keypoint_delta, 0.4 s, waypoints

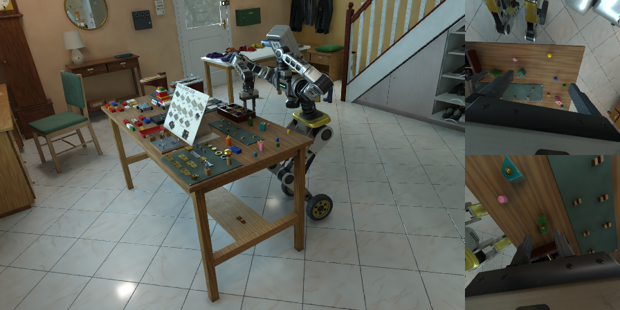R 50 706 2007, 0 100 0, -94 0 -34, 43. L 240 556 1859, 0 100 0, 37 0 -93, 110. Base. Camera 1609, -4 45 89, 100 8 0

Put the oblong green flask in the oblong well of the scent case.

R500507497500500502501499497 L500500500 B500500500
